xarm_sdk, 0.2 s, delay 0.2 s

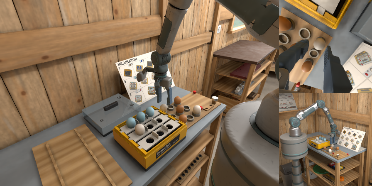R 579 68 928, 0 -1 -100, 86 51 -1, 49. Base. Camera -115 449 1420, 82 -30 -49, -37 -93 -5
arm.set_servo_cartesian([578.8, 67.6, 927.9, -179.6, 0.2, 120.9])
arm.set_gripper_position(461)
base.move(0.0, 0.0, 0.0)

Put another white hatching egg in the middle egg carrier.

arm.set_servo_cartesian([578.3, 68.4, 915.7, -179.6, 0.2, 120.9])
base.move(0.0, 0.2, 0.0)
